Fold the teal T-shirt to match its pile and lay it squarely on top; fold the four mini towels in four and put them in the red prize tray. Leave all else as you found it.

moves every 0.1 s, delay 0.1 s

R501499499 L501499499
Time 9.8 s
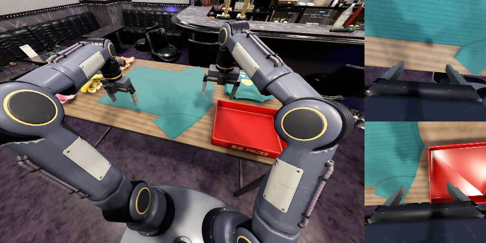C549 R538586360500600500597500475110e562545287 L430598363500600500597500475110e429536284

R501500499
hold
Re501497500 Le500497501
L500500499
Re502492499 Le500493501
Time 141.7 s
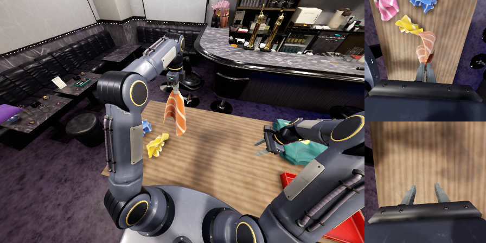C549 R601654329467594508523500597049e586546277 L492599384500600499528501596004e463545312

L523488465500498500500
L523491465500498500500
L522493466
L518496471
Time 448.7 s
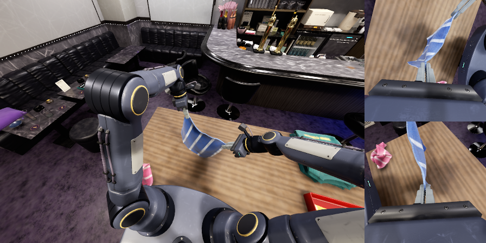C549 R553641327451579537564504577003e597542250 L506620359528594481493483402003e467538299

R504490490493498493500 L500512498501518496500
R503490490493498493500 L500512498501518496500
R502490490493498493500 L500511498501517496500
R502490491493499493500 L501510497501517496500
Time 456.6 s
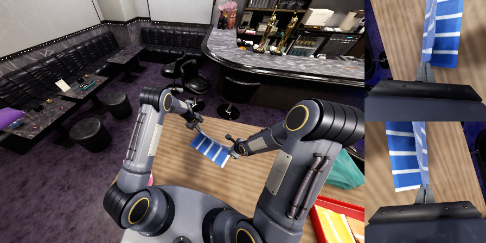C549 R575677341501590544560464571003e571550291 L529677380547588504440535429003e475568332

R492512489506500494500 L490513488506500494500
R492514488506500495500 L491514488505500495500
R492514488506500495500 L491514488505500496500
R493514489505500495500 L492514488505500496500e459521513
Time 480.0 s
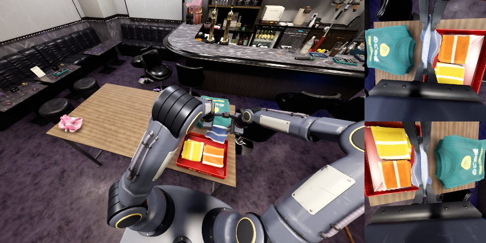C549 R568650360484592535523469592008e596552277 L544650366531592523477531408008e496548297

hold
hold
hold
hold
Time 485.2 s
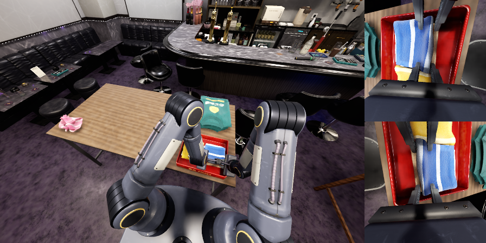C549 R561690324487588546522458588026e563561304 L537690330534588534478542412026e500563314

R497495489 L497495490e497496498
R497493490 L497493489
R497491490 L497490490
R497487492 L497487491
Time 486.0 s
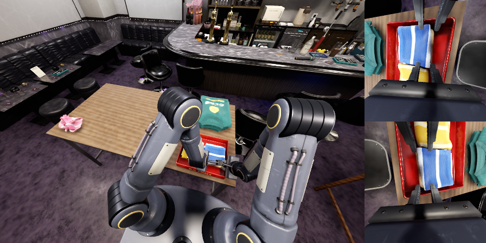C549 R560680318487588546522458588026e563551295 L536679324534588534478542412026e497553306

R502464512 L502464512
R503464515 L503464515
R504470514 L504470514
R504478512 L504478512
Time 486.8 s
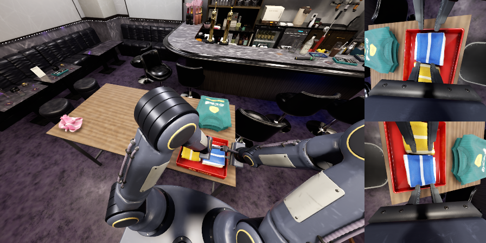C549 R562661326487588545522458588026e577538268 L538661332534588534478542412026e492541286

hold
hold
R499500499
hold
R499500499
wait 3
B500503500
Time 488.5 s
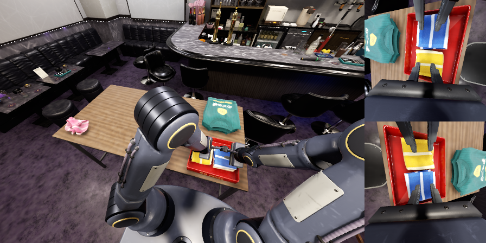C549 R561661326487588545522458588026e578538268 L538661332533588534478542412026e494541285

B506561499
B506565499
B507568500
B507571500
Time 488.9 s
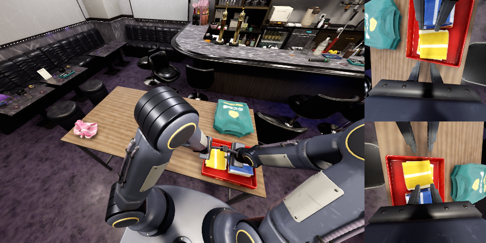C549 R561661326487588545522458588026e579538267 L538661332533588534478542412026e495541285

B507573499
B507577499
B507577499
B508577500
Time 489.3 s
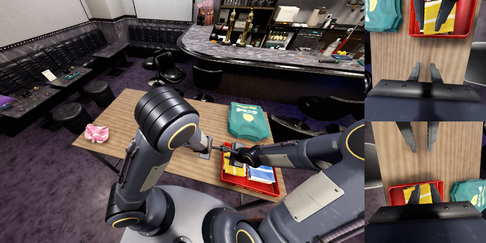C549 R562661326487588545522458588026e577538268 L538661332534588534478542412026e492541286

B508576500
R500500499 B508575499
B507573499
B506570499
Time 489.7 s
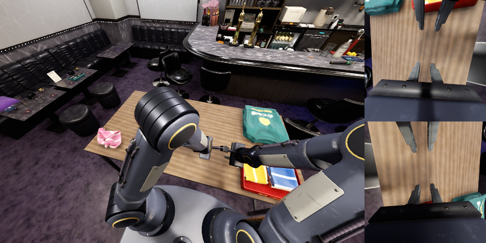C549 R562661326487588545522458588026e577538268 L538661332534588534478542412026e492541286

B506567500
B506563500
B506559500
B505553499
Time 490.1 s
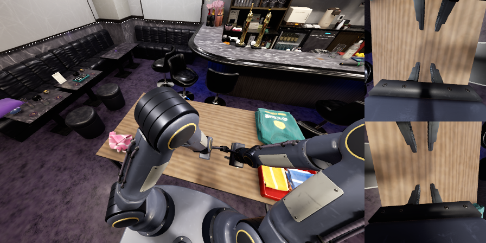C549 R562661326487588545522458588026e579538267 L538661332534588534478542412026e495541285

B505548499
B504541500
B503535500
B503527500
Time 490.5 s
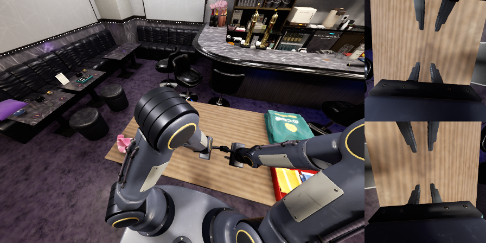C549 R562661326487588545522458588026e578538267 L538661332534588534478542412026e494541285

B502521499
B501513500
B500506500
hold
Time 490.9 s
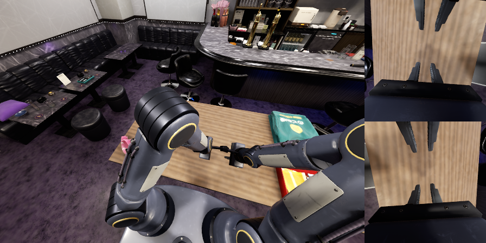C549 R562661326487588545522458588026e577538268 L538661332534588534478542412026e492541286

hold
hold
hold
L493500501500497501500
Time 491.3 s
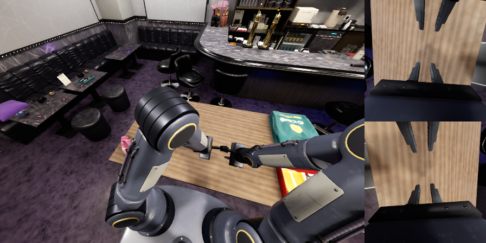C549 R562661326487588545522458588026e576538268 L538661332534588534478542412026e492541286

L487500502499494503500
L479501503498490505500
L474501504498487506503
L469502505498485506500
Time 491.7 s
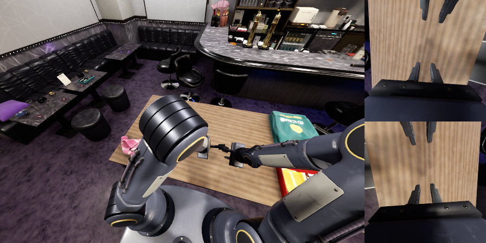C549 R562661326487588545522458588026e576538268 L532662333526590535485539409026e495541280

L468502505498484506500
L467503505498484507500
L467504505498485507500
L466505505497485507500e522515487
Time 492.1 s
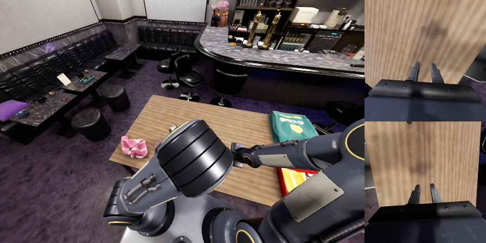C549 R562661326487588545522458588026e576538268 L519663336509593536502536407029e503544270

L465505505497485506500e521516491
L464505504498485507500e520516494
L463505503498485507503e518516499
L462505503498485507500e518517503
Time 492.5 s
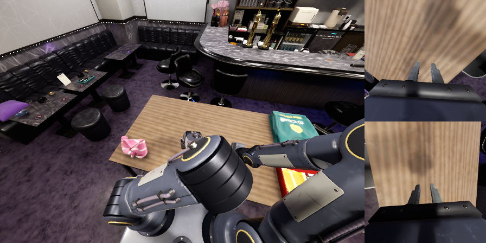C549 R562661326487588545522458588026e576538268 L505665338494594533519534408029e511550266

L462506503498485506500
L461506503500485505500
L460506501502485504500
L457506498504484504500
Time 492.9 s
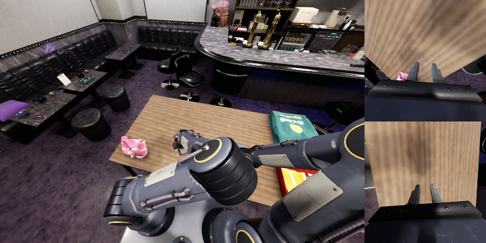C549 R562662326487588545522458588026e576538269 L490668339480594529535534413032e517556269

L456507495505484503500e504507515
L454509493505484503500e499504522
L453510492505485502503e493500529
L453511492505485502500e487497537
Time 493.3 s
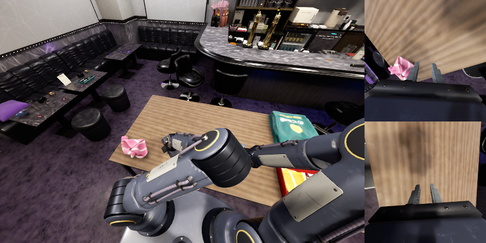C549 R562661326487588545522458588026e576538269 L472671337469591529552541425032e518558276

L453512492506485502500
L455514494506485503500
L457517497505485503500
L461521501505485502500
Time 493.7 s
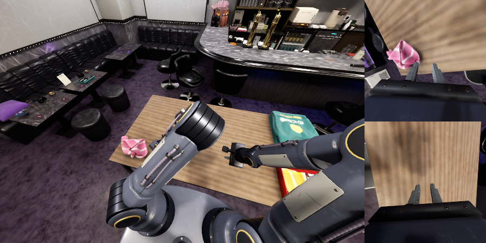C549 R562661326487588546522458588026e576538268 L454676335460587528565549441035e509556294

L465525505506487502500
L473523506505490501500
L482520504503493501500
L491511501502497500500
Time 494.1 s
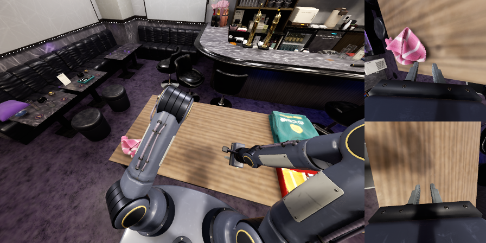C549 R562661326487588545522458588026e577538268 L441686337454584527572554457035e494561318

hold
hold
hold
hold
hold
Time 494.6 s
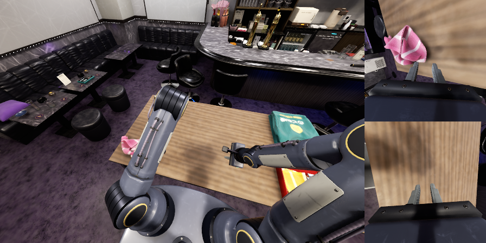C549 R562661326487588545522458588026e576538268 L440688337453584527573554458035e490564322

L500499500
hold
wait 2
L499502500
L497505500500500500495
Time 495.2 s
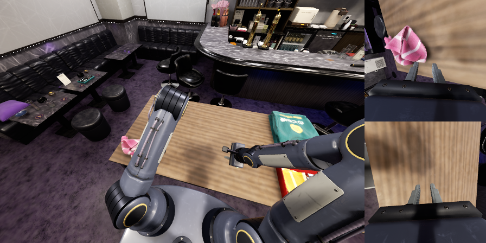C549 R562661326487588545522458588026e576538268 L440688337453584527573554458035e490564322

L495509501
L493511502500499500493
L492512503
L492512503
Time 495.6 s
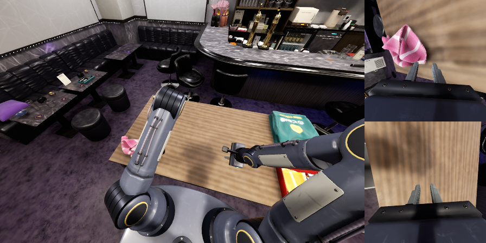C549 R562661326487588545522458588026e577538268 L438692338453584527573554459029e488567326

L492512503
L492513503500500501496
L492512503
L492511503e487511512
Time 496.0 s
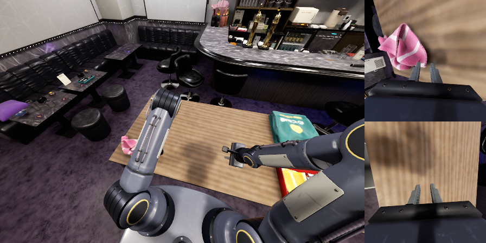C549 R562661326487588545522458588026e577538268 L435697340452584527573555459024e485572331

L493509503e486508510
L495506502e492506506
L498503500e498504503
Le500501501
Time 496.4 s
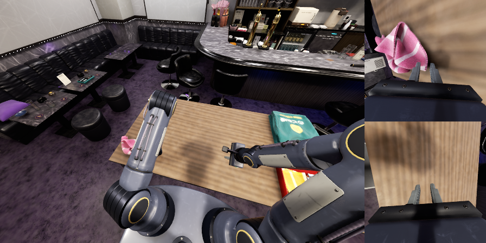C549 R562661326487588545522458588026e577538268 L432700341452584527573555459024e481576335

hold
hold
L500499499500500500487
hold
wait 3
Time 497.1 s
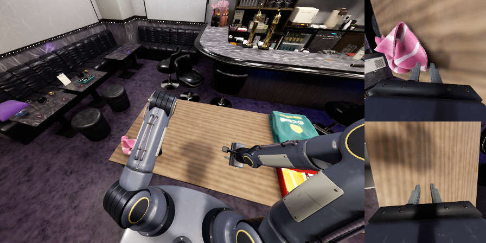C549 R562661326487588545522458588026e576538268 L432701341452584527573555459017e480576335

hold
L499500500500500500489
hold
hold
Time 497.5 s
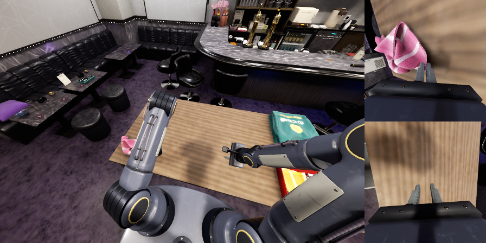C549 R562661326487588545522458588026e576538268 L432701341452584526573555459003e480577335

hold
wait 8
R500499499500501501500 L502492499500500498500
R500498499501501502500 L504484499500500497500
R500496499501502503500 L506474499499499496500
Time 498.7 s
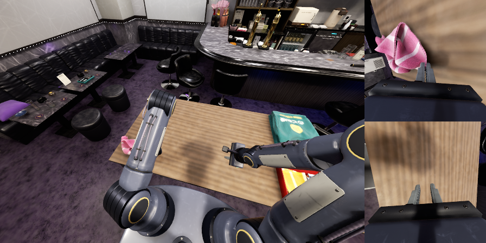C549 R562661326486588546523458588026e577538268 L433699341453584526574554459003e480575335

R499496499501502505500 L508468498498498495500
R500496499501502505500 L510465499498498494500
R501496499501502506500 L512465499498499494500
R500496499501501506500 L513465500498498494500
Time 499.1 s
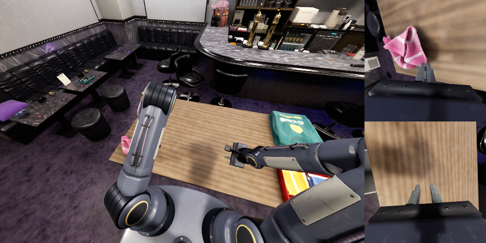C549 R562660326482586547528458587026e583539265 L436686341459588524578547459003e481561325

R501496499501500507500 L514465500498498494500
R502496498501499507500 L515467501498498494500
R503495498501500507503 L516467501498498494500
R503496499501500507500 L517467501497497494500
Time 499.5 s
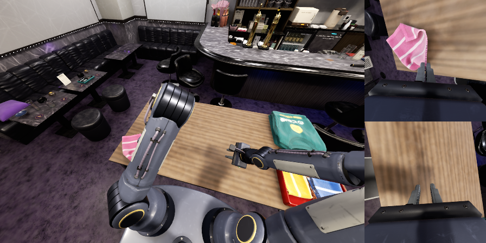C549 R562658326474584548532460586026e596544259 L442672342466592520583539460003e493552308

R503495499502500507500 L517468501497497494500
R504495499502499508500 L519468502497497494500
R503495498501499508500 L519469501498498495500e515498470
R503495499501500508500 L520468502498498495500e511499473
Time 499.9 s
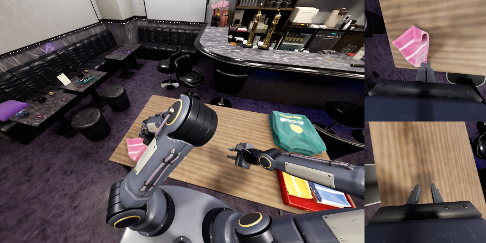C549 R564657325466580549535462586029e611553250 L450659343473595515587531462003e503550293

R503494499501500507500 L520469502497497494500e507497477
R502495499501499507500 L520470502497497494500e503496480
R501495499501499507500 L521470502498498494500e501496482
R500495500501499508500 L521470503498498495500e501497483
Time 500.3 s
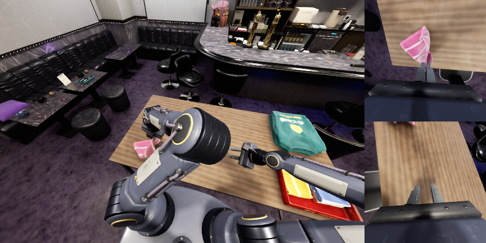C549 R565655325457575550538465586029e621564241 L458647344480597511590523464003e507549282

R500494500501499508500 L521469503498498495500e501498485
R500495499500499508500 L521470503498497496500
R500495500500499508500 L522470503498497496500
R499495500500499509500 L522471503498498496500
